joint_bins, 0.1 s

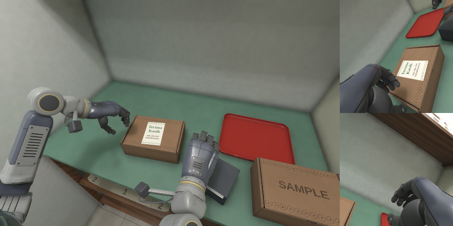R joints -52 8 -5 115 -65 -62 57, 459 39 1002, 76 12 -64, 65 -7 76, 23, tips 15 28 124, 22 65 125, 4 66 125, -12 66 122, -27 68 109. L joints 77 53 -53 106 73 -88 -21, 454 326 981, 11 -6 -99, -85 51 -12, 36, tips 15 -21 125, 21 -73 125, 4 -73 125, -12 -73 122, -27 -75 109. Torso joints 547. Base. Camera 180 -17 1411, 65 31 -69, 38 -92 -6

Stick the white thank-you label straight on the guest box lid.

128 128 128 128 128 128 128 61 128 128 128 128 128 128 128 128 128 128 128 128 128 128 128 137 127 134 125 135 126 120 97 128 128 128 128 128 128 128 128 128 128 128 128 128 128 128 128 128 128 128
